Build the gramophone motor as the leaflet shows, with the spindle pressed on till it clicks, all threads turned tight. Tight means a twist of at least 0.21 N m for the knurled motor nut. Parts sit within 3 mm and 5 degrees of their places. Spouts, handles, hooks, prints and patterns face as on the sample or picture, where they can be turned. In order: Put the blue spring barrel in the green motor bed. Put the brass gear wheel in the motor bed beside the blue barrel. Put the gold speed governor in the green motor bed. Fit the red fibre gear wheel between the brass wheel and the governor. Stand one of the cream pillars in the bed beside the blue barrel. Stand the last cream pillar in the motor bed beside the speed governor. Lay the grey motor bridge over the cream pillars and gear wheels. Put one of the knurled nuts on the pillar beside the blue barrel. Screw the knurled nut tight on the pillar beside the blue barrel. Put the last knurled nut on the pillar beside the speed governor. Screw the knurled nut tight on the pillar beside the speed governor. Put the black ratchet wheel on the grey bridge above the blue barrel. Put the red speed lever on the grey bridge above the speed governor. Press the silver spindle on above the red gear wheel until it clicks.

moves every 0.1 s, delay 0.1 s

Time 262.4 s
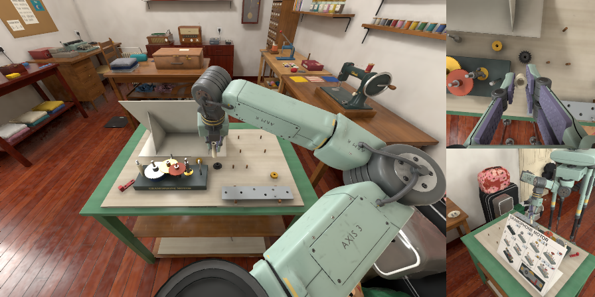C542 R487593358495594534599501511015e568557299

R475501492500496501500
R486504496
hold
R499500500
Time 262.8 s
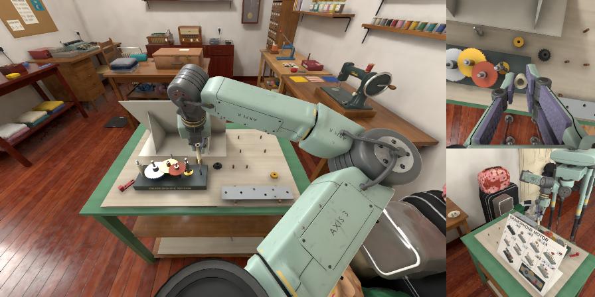C542 R478593355493594534599502516015e565555302

hold
R500500500
R500503500
R500507500
R500509500
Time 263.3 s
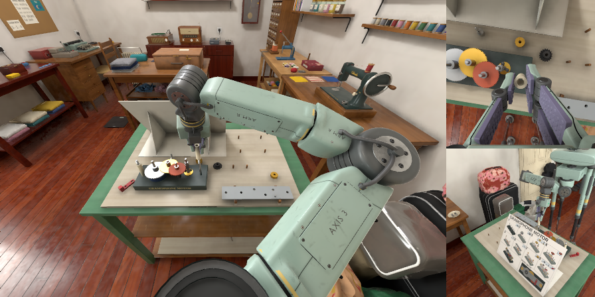C542 R478594355493594534599502516015e565556302

R500508500
R500506500
hold
hold
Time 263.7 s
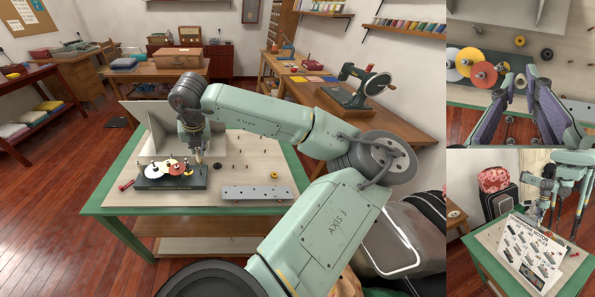C542 R478597355493594534599502515015e565557302

hold
R500510500
R500520500
R500528500
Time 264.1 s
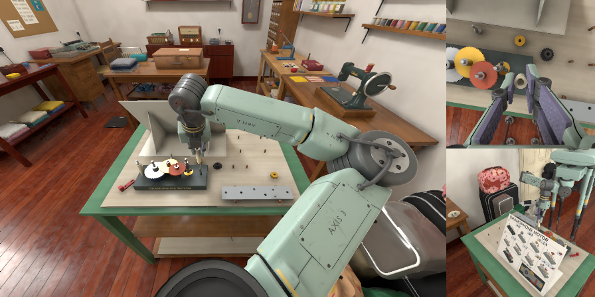C542 R478600355493594533599502515015e566559303

R500531500
R500531499
R500527500
R500520500
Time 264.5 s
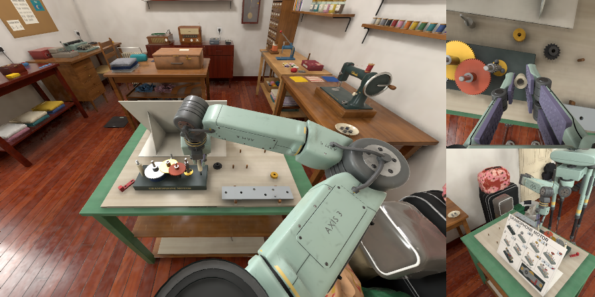C542 R478613355493594534599502515015e567564303

R500512500
hold
hold
R500501500
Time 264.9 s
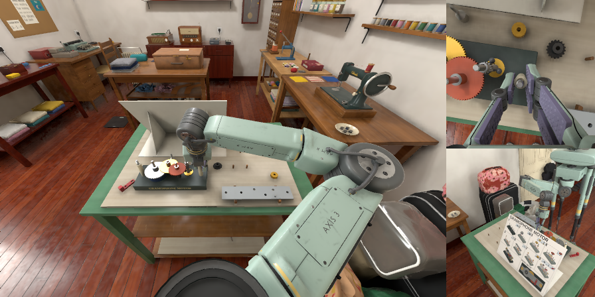C542 R478616355493594534599502515015e567566303

hold
R500501500500500500510
hold
hold
hold
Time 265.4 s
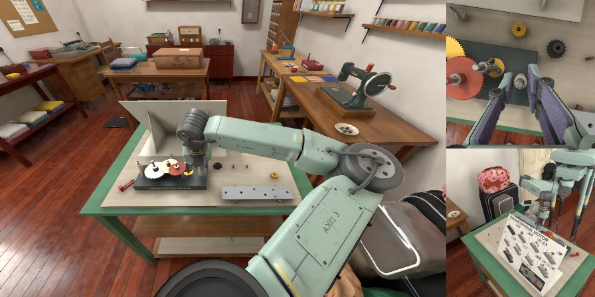C542 R478617355493594534599502515026e567566303

hold
hold
R500489500
R500478500500499500540e498493500
R501466500500499500540e497488499
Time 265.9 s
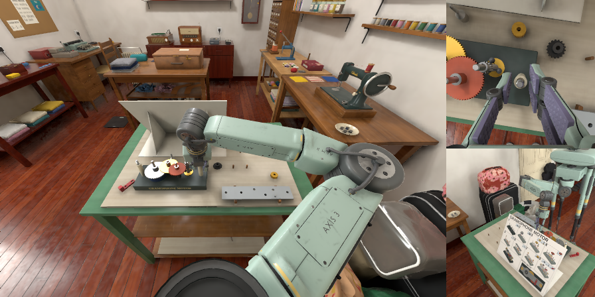C542 R478614355493594534599502516025e567564303

R501462500500498499540e497484498
R506470498499494498540e500488495
R510482496499489496535e505497493
R516493495499485495500
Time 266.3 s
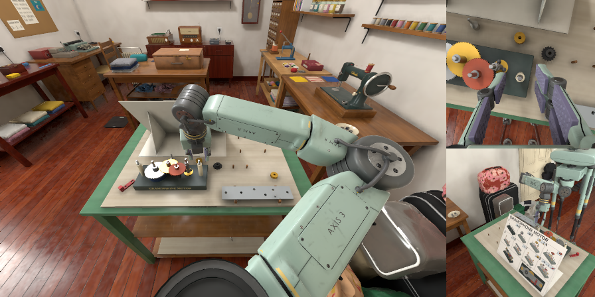C542 R480601354493594532597499524056e567560301

R520500494499482494500
R523505492498480494500
R524509492498481494500
R524511492498481494500
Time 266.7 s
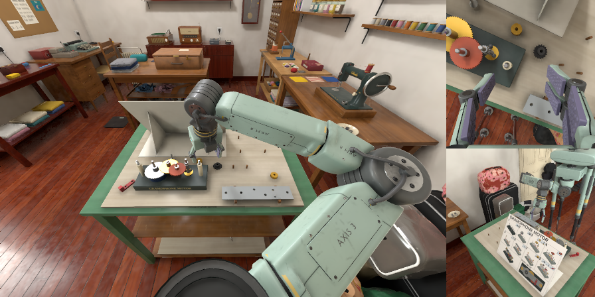C542 R488601351492595529588493546074e573565295

R526513491497481494500
R527514491497481494500
R527515491497481494500
R528516490496481494500
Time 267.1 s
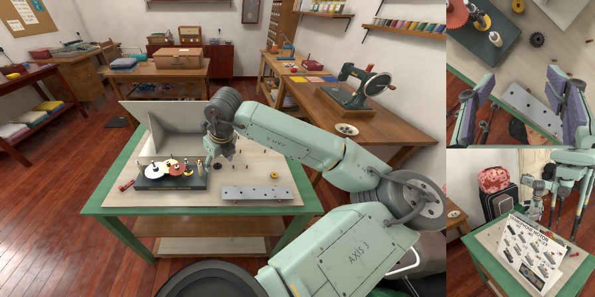C542 R499607348493597524572489569074e578571287

R528517490496481495500
R528518490496481495500
R529519490495481495500
R529518491495481495500
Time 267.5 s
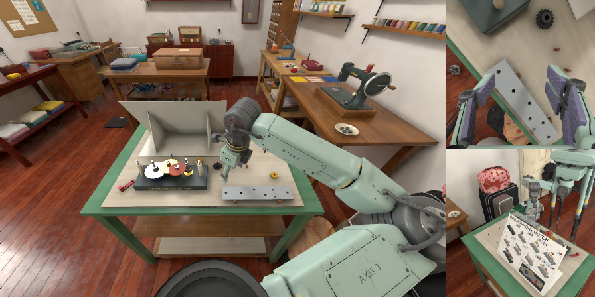C542 R510614343494599516549489586074e583578278

R528518491495481496500e506504480
R529519490495481496500e506496477
R528519490495481496500e504497481
R527518491495482496500
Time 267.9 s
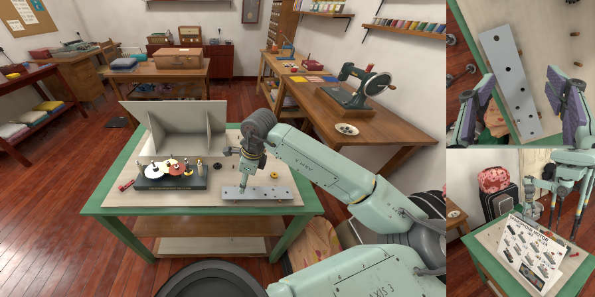C542 R523622339497600508523493597074e585579269

R524517492495484497500
R518513494496487498500
R512509496497491498500
R506505498498495499500
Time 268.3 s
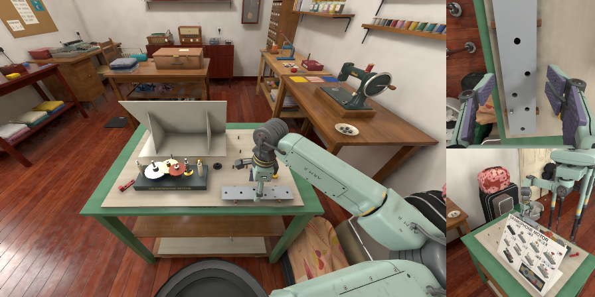C542 R532629336499600501500499600074e586582265

hold
hold
hold
R499504501
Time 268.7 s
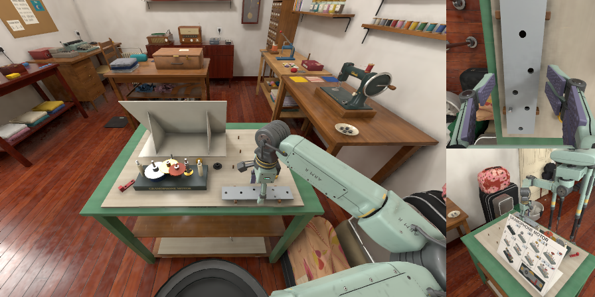C542 R532629336500600499499501600074e586582265

R498508502
R498509501
R499507500
R500504500
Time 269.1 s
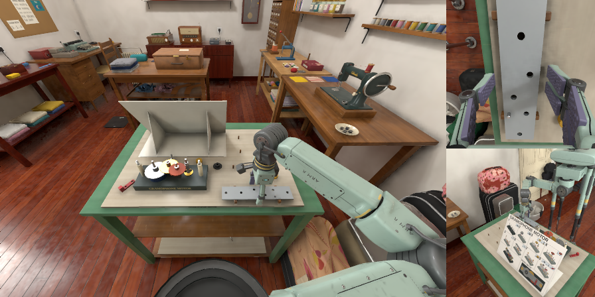C542 R532633336500600499499501600074e586583265

R500502500
hold
R500500500500500500474
hold
hold
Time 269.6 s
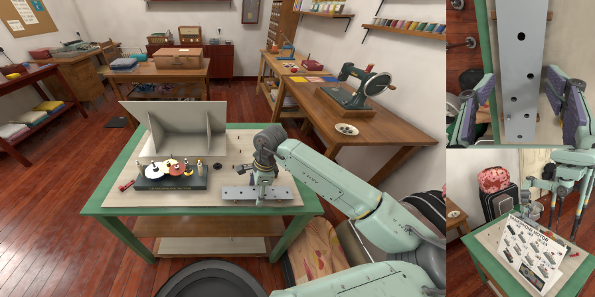C542 R532633336500600499499501600072e586584265

hold
hold
hold
hold
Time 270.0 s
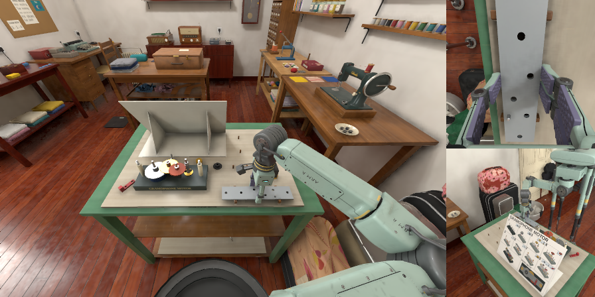C542 R532633336500600499499501600054e586584265

hold
R500499500
R500493500
R500486500
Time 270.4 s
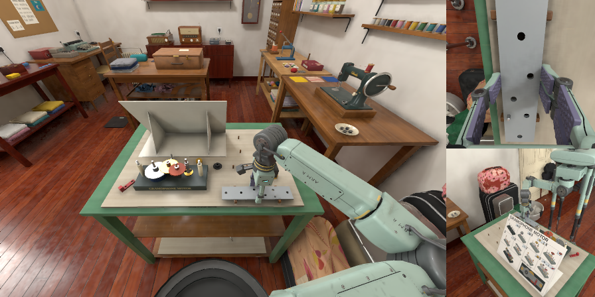C542 R532632336500600499499501600053e586583265

R500483500e500482499
R500483500e499473498
R500489500e499479498
R500495500
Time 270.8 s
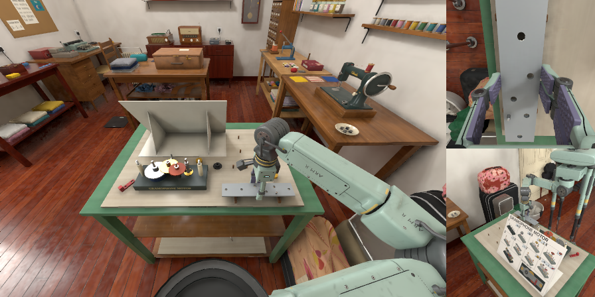C542 R532626336500600499499501600053e586575265

hold
hold
R495491501
R487482503501499500500
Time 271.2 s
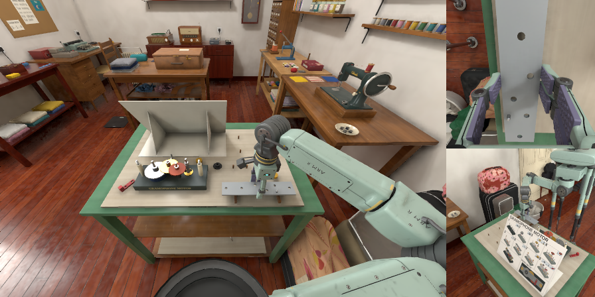C542 R530623337500600500499500600053e586574265

R473474505503497502500
R461472508504495504500
R452474511504494505500
R448478513504494505500
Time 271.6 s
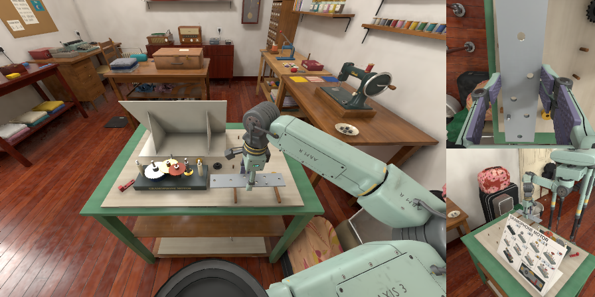C542 R516614340496600504493496600053e583569275

R446480514503496504500
R447481514502498503500
R447482515
R446483515500500500500
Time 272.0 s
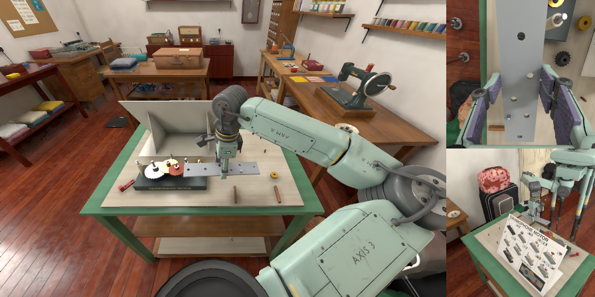C542 R491605347491599507489492599053e573562293

R445485514499502499500
R445486513498503498500
R444489512498504497500
R444494511498504497500
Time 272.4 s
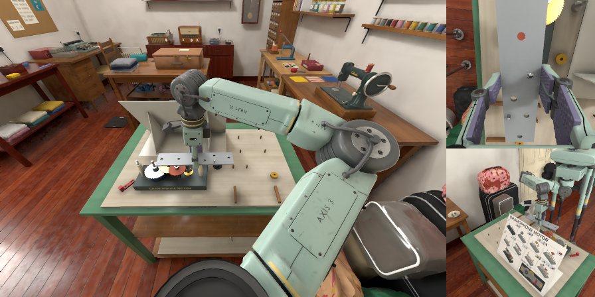C542 R471600352495600504493496600053e555553311

R445500510497504497500
R451507509497504497500
R465513506499503498500
R480516503500502499500
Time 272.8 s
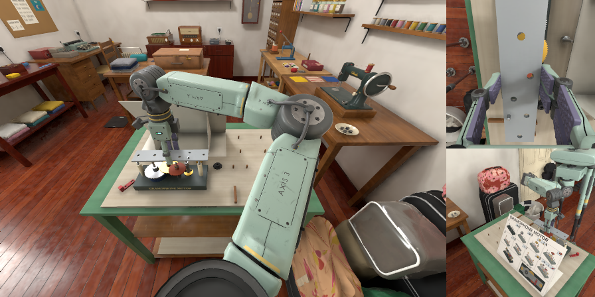C542 R450604355500600500498500600053e536550323

R493511502
hold
hold
hold
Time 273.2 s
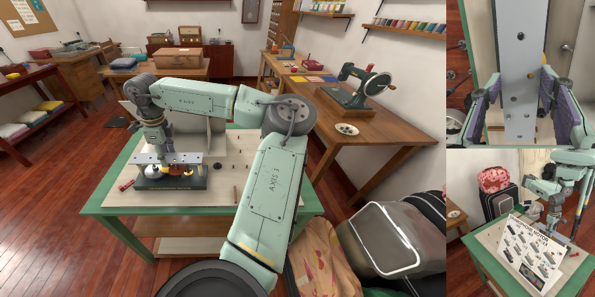C542 R449606355500600500499500600053e534551325

R500503500
R500507499499500500500
R501509499
R501507500
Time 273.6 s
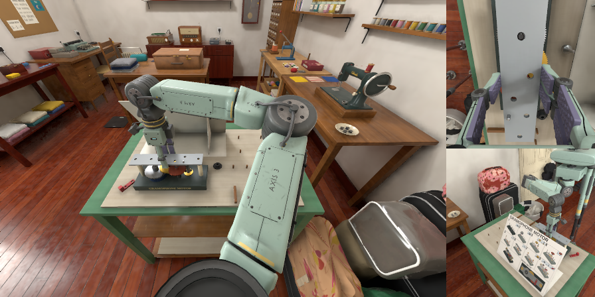C542 R449608355500600499499501600053e534552325

hold
hold
hold
R500504500
R500508500
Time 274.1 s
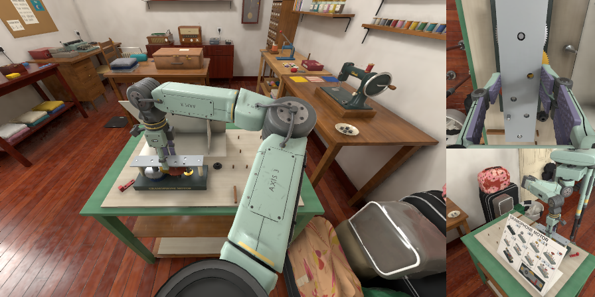C542 R449610355500600500499500600053e534553325

R500509500
R500507499
hold
R500501500
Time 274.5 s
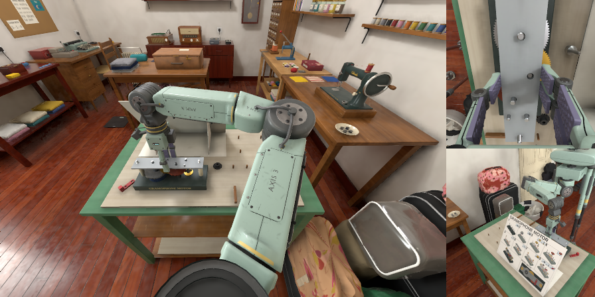C542 R449613355500600500499500600053e535554326

hold
hold
R500501500500500500510
hold
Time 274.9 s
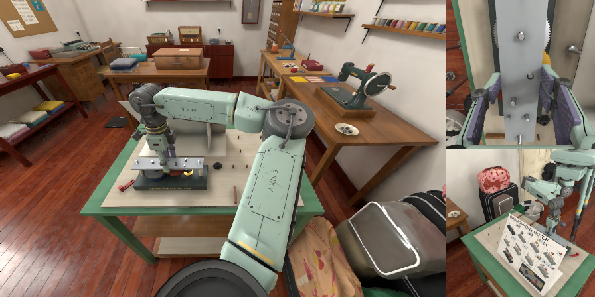C542 R449613355500600499499501600053e535554326

hold
hold
hold
hold
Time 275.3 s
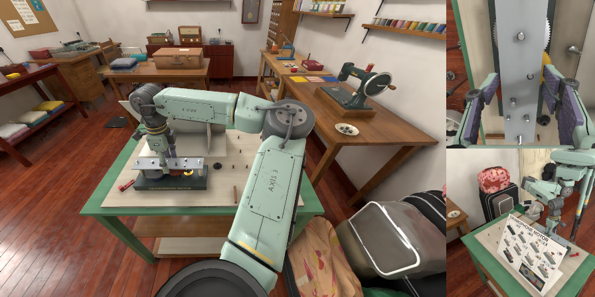C542 R449613355500600499499501600063e535554326

R500490500
R500481500500500500484
R501477502500498500500
R503480504501495500500
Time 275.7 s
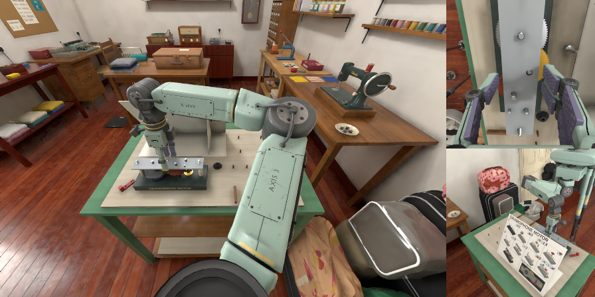C542 R450606356500600500497500600055e534552325

R507484509501491500500
R510488513502486500500
R513491517502483500500
R514494518502481500500
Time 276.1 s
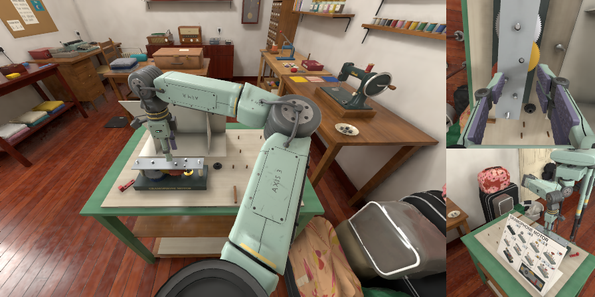C542 R454601361499600502477498597047e536551324

R515498518502480500500
R515501517502480500500
R514503516502481499500
R514506514502481499500
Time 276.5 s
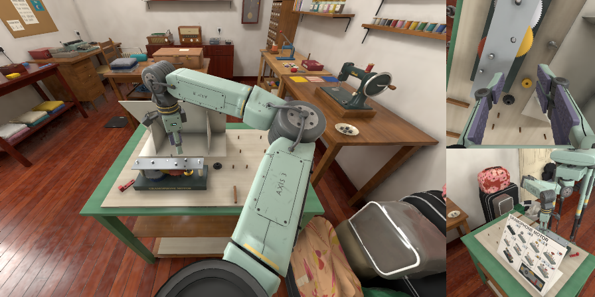C542 R460601368499600504450496587047e539555324

R513509513501481499500
R514512513501480499500
R513514512501480499500
R512516511500481499500
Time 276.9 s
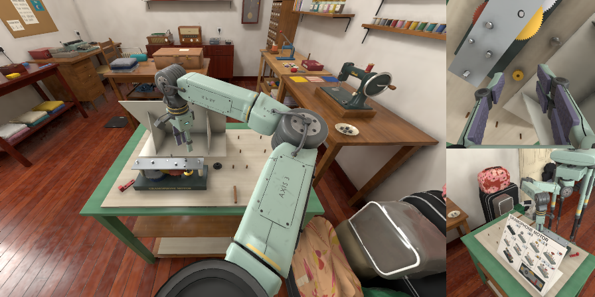C542 R466606373499600505428495569047e542559324

R512520510500480499500
R511523509500480499500
R510526508499480499500
R510528507498481498500
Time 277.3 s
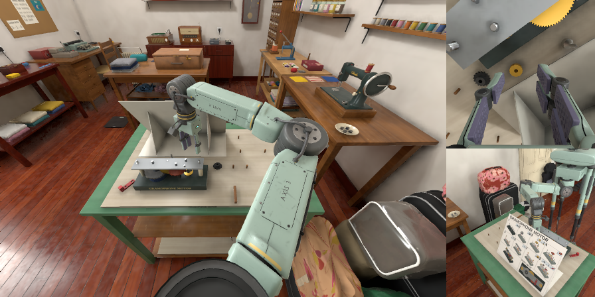C542 R470615377499600504413497549047e544566324

R509530506498482499500
R507530504498483499500
R505524503498487499500
R503518502499490500500
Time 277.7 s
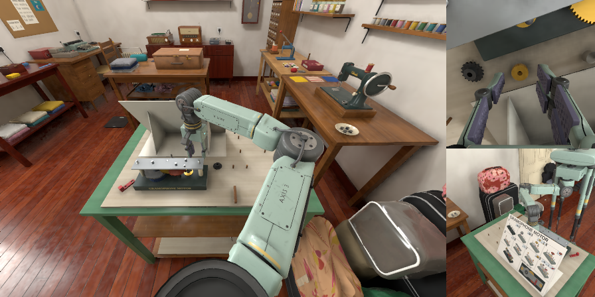C542 R473628379500600500403500525047e545573325

R502510502
hold
R500500500500500500500
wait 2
R499504500
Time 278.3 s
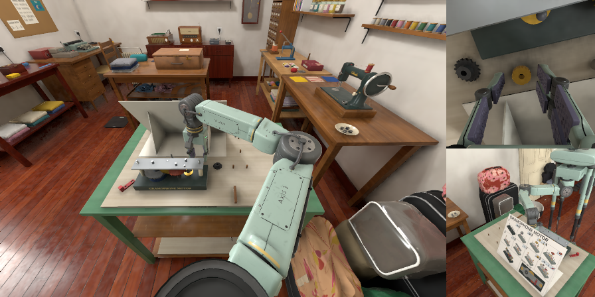C542 R473629379499600500403499522047e546574325

R499509500
R499512500
R500509501
R500505500
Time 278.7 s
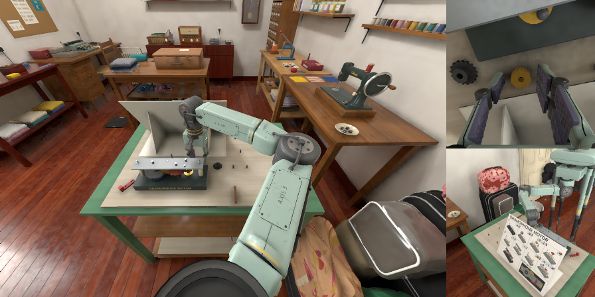C542 R473633379499600500403499522047e545576325

hold
R500500500
R500500501500500500470
hold
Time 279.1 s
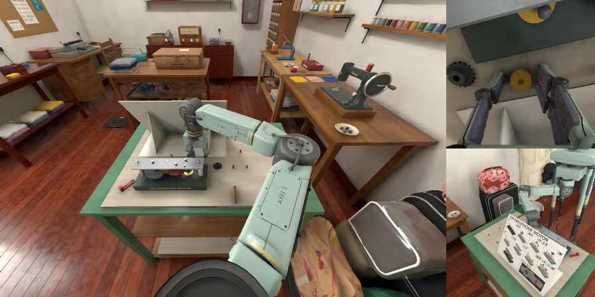C542 R473634379499600500403499522047e545576325

hold
hold
hold
hold
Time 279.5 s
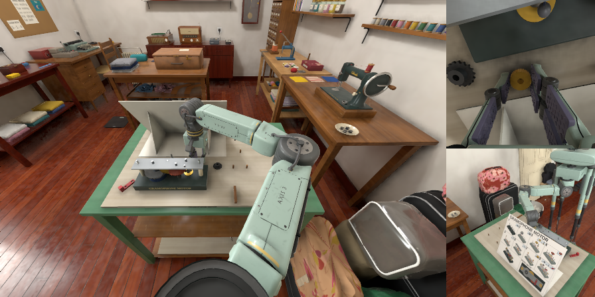C542 R473634379499600500403499522026e545576325

hold
hold
R500499500
R500493500
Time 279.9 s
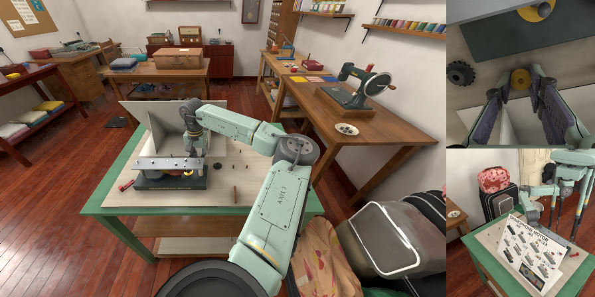C542 R473634379499600500403499522026e545576325

R500486500
R500483500
R500484500
R500490499
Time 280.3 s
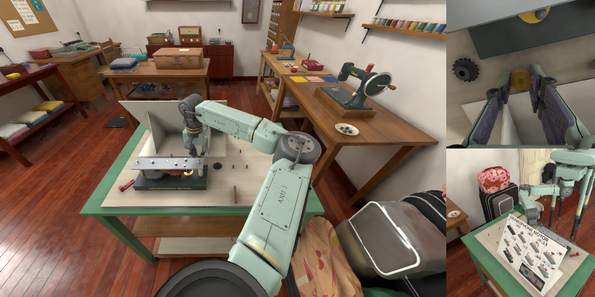C542 R473627379499600500403499522026e545573325

hold
R500500500
hold
hold
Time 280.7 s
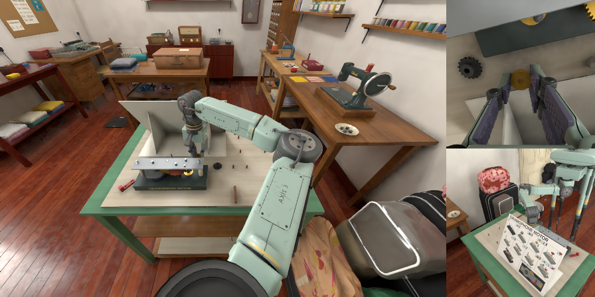C542 R473627379499600500403499522026e545573325

hold
R494492498500498500500
R487483496500495500500
R478474493501489500500
R472471491501485500500
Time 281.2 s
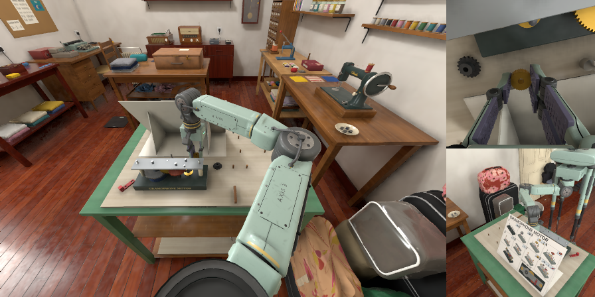C542 R468621378499600501401499515026e542570326

R467471490501482500500
R464472489500481500500
R463475487500480500500
R461478485500480500500
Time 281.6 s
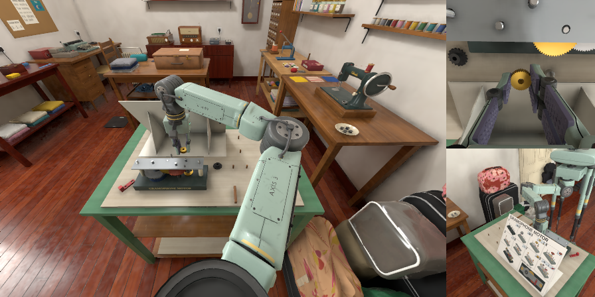C542 R454609373499600501401499488026e532564330

R460482483501480500500
R460485482501481500500
R460488480500481500500
R459491478499481500500
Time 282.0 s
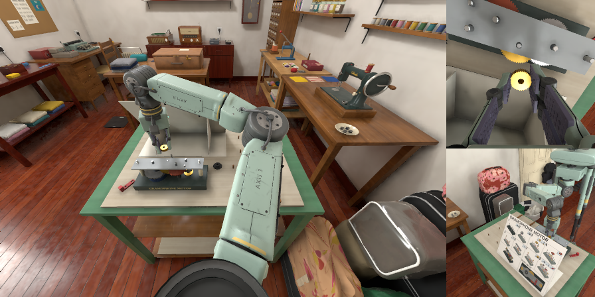C542 R437602366499600502408500461026e520561333

R461496477499481500500
R465500478500483500500
R474505483500487500500
R483507488500491500500
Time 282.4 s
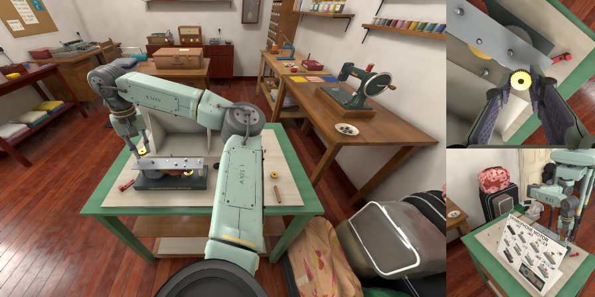C542 R422602357500600501420500440026e509560336

R491506494
R497502498
hold
hold
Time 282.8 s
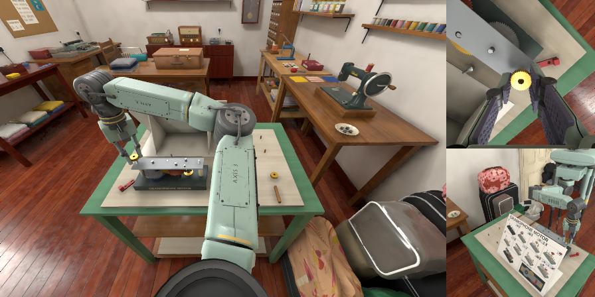C542 R420604355499600501423500437026e507561336

hold
R501503500
R501506500
R500507500
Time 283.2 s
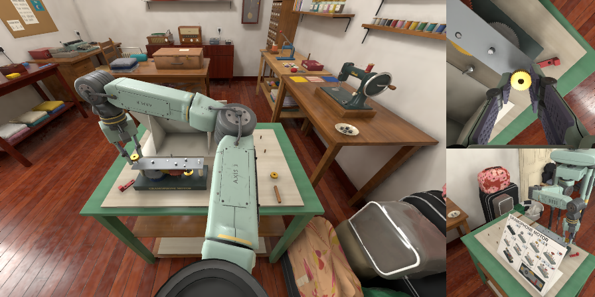C542 R420605355499600501423500437026e507562336

R500506500
R500506500
R500506500
hold
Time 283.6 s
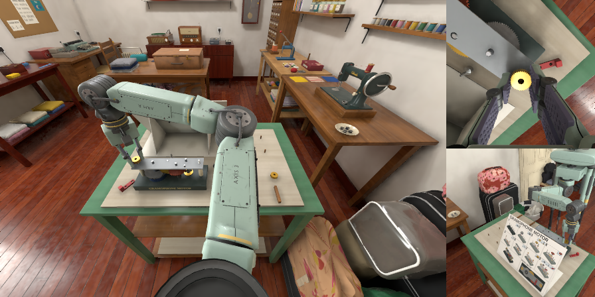C542 R420608355499600501422500437026e508563336

hold
R500500500500503500500
R500500500500507500500
R500500500500517500500
